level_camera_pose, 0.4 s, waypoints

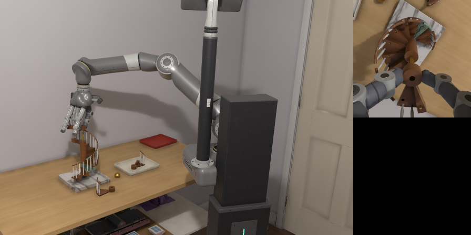R -433 579 1751, -5 100 0, -36 -2 -93, 21, tips 0 -23 175, 30 102 173, 0 21 177, -30 107 171. Base. Camera 873, 1 29 96, 100 -4 0
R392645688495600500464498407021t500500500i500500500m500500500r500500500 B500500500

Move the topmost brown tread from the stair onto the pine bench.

R392642688495600500463498407006t500521491i500495503m500465483r500502499
